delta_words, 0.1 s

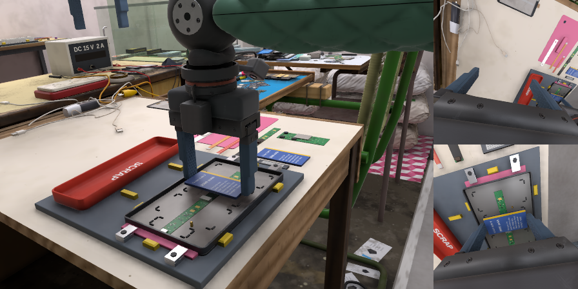R -13 217 425, 0 100 0, 82 0 -57, 85. L -235 18 741, 0 100 0, 88 0 -48, 110. Camera 253, -2 37 93, 100 6 0

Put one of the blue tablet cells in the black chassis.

R down 9 close 6 L right 0 tipaway 0
